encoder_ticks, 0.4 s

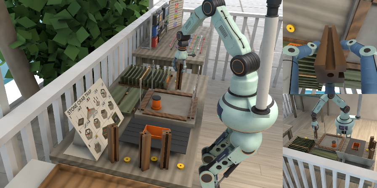R joints 49 35 100 9 41 -119, 322 -388 190, 0 0 -100, 44 90 0, 40, tips 0 -28 146, 26 15 146, -22 13 146. Torso joints 287. Base. Camera 356 1461 951, 12 -88 -47, -99 -15 3
2607,2441,3191,2146,2512,691,40,0,-28,146,26,15,146,-22,13,146,287,0,0,2048

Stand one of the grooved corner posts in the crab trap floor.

2608,2441,3191,2146,2512,691,25,0,-18,142,14,4,141,-13,7,142,287,37,49,1984
